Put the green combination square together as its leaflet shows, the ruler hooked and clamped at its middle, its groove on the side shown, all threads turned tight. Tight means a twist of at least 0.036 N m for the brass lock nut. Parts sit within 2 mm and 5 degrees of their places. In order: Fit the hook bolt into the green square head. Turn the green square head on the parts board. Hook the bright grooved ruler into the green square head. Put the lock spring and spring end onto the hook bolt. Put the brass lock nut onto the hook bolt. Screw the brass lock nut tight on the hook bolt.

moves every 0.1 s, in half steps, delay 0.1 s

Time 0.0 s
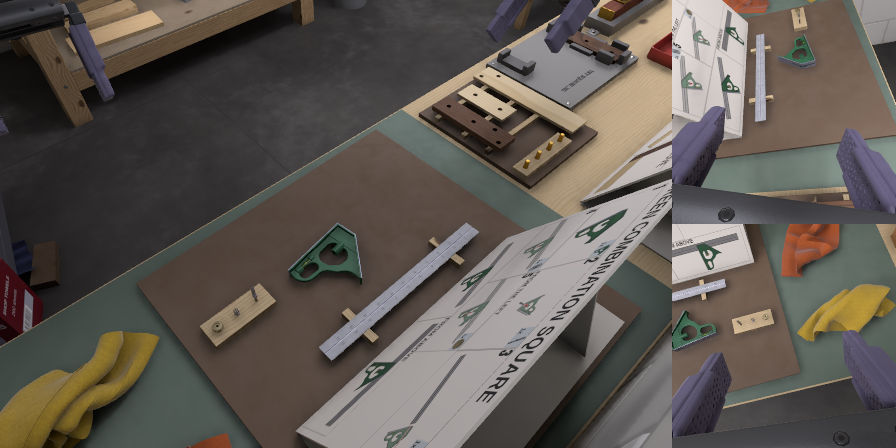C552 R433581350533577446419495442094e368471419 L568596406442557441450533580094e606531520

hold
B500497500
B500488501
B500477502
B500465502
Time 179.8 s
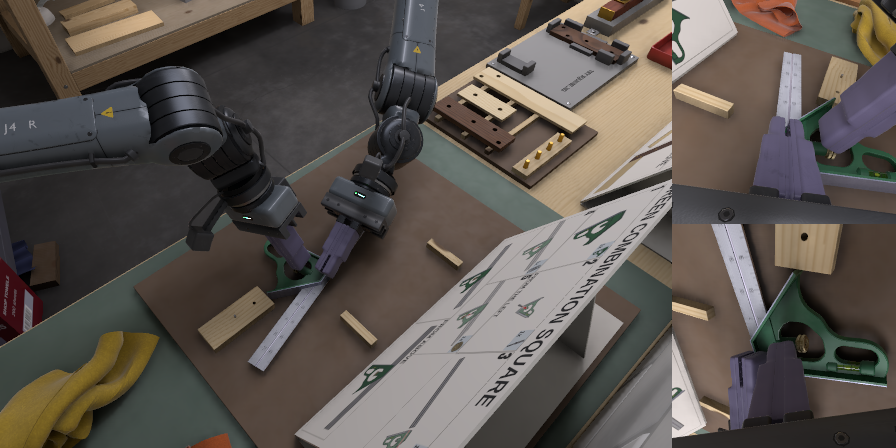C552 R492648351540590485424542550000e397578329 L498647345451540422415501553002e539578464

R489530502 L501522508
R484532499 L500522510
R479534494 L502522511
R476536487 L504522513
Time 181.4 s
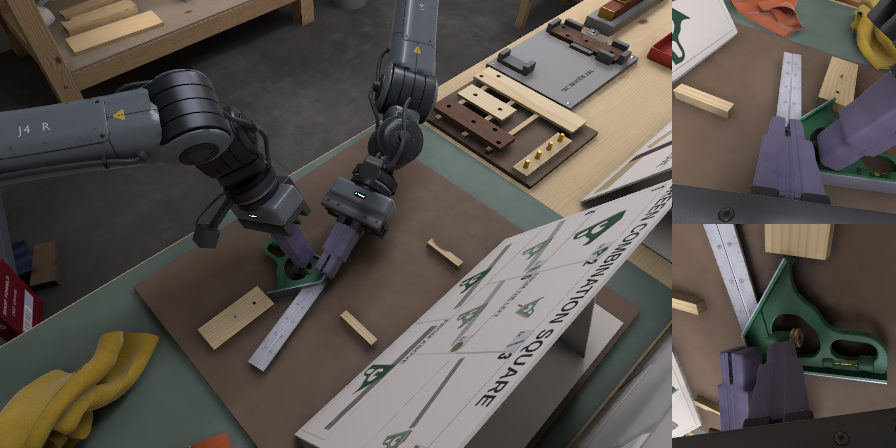C552 R492649351541590484425543550000e397578329 L498647345451540422415501553002e539578464

R474534499 L502522511
R471536493 L504522513
R469536490
R468534488 L505522515
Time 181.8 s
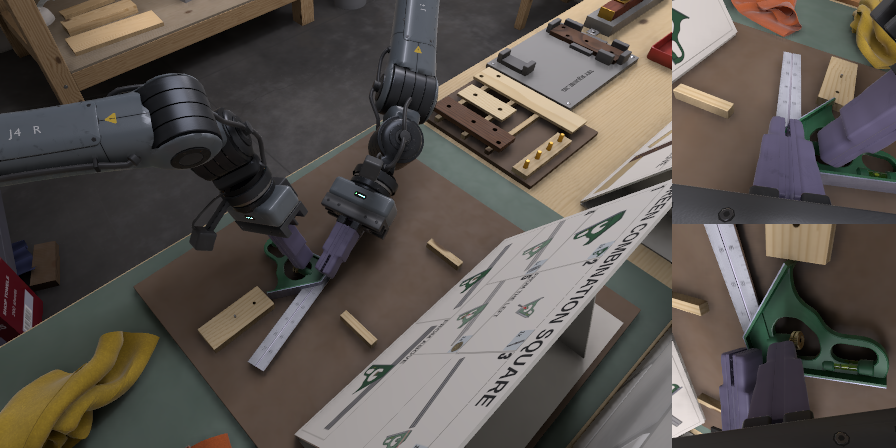C552 R491649351543589484426545550000e394578328 L498647345451540422416500554002e539578464

R476528485 L504522513
R484518485 L502522511
R490506488 L501522508e501494494
R495494493 Le501494494
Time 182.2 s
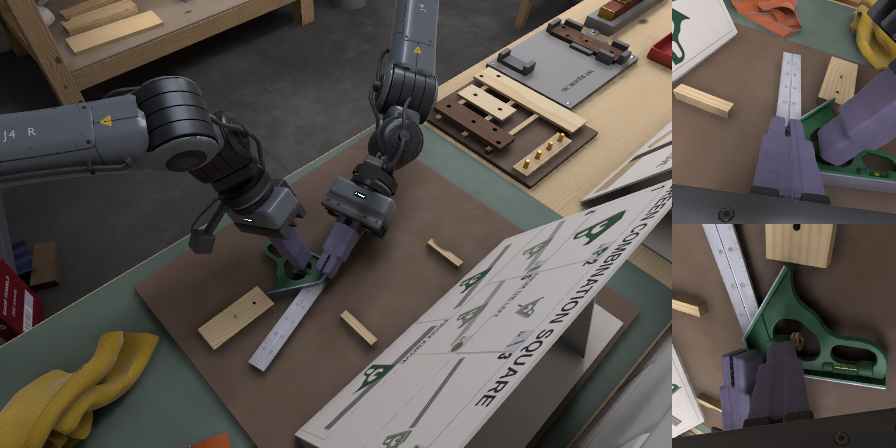C552 R491649350542590485425543550000e394578328 L498647345451539422415501553002e539578463

R507492507
R511498518
R503516515
R496528509
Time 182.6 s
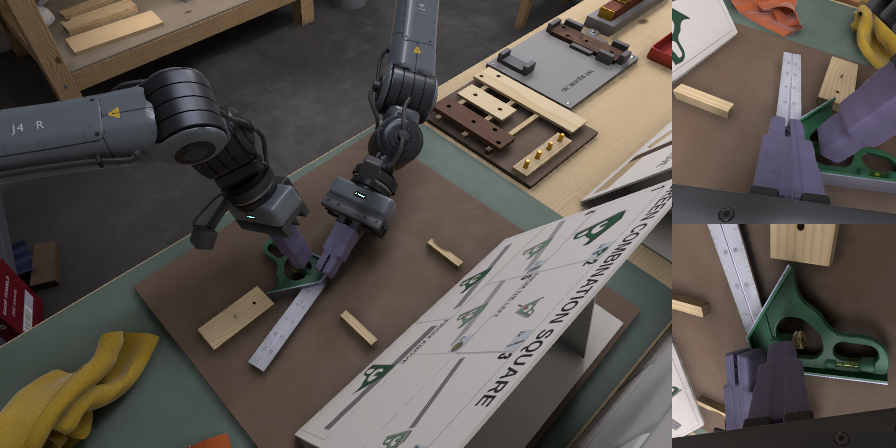C552 R492648351540590485425542550000e397578329 L498647345451540422415501553002e539578463

R489528502 L501522508
R484532501
R479534494 L502524511
R476536489 L504524513
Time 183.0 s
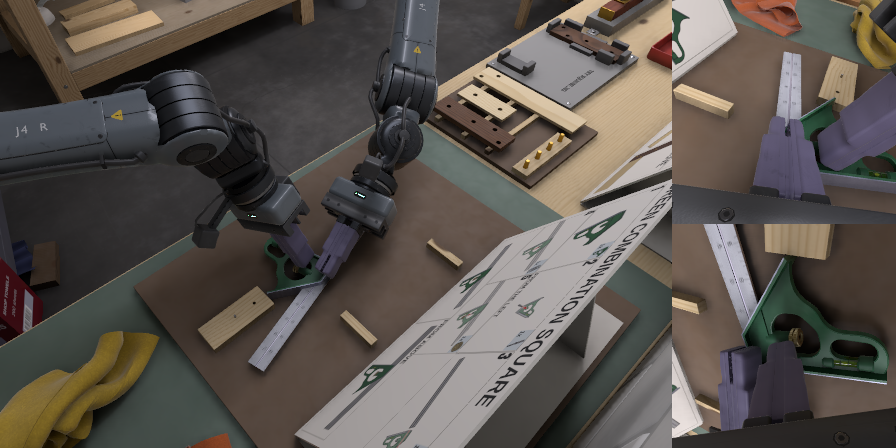C552 R492649351542589484425544550000e396578329 L498647345451540422416500553002e539578463

R473536483
R471536480 L505524515
R483526491 L504524513
R495514503 L501524508
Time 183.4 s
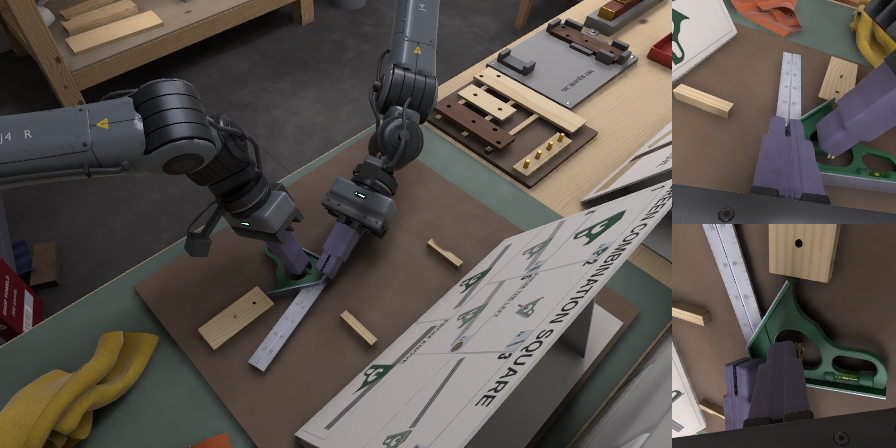C552 R490649348542589484426544550000e393578328 L498647345451539422416501554002e539578463

R501504506
R504492509
R509492516
R511498516
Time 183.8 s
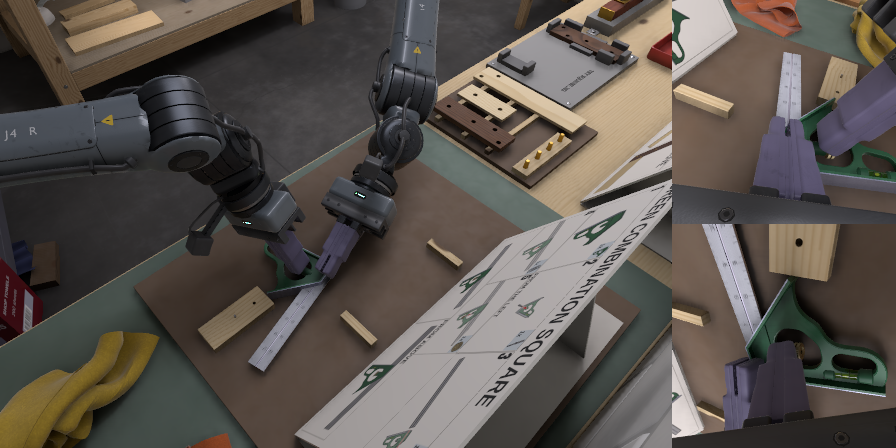C552 R490648349540590485425542550000e395578328 L498647345451539422415501553002e539578463

R503516515
R496528509
R487528506
R479532504
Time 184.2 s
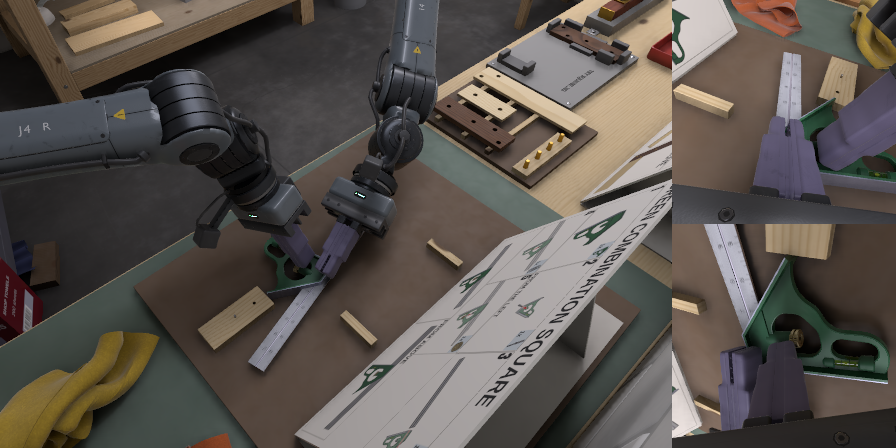C552 R492649351541590484425543550000e397579329 L498647345451539422415501553002e539578463

R474534499 L502524511
R471536493 L504524513
R467536490
R468536486e486500497 L505524515
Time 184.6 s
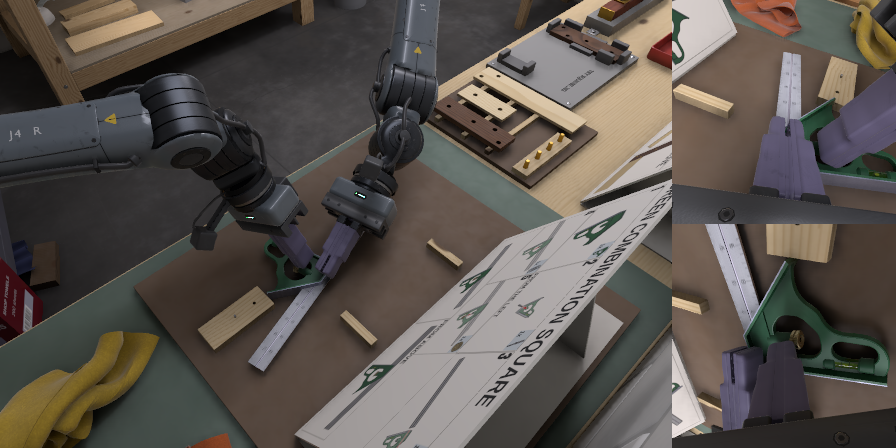C552 R492648351544589485426545550000e393579328 L498647345451539422416500554002e539578463

R476530485e498496498 L504524513
R484520485 L502524511
R488508486 L502524509
R493496493 L501524508
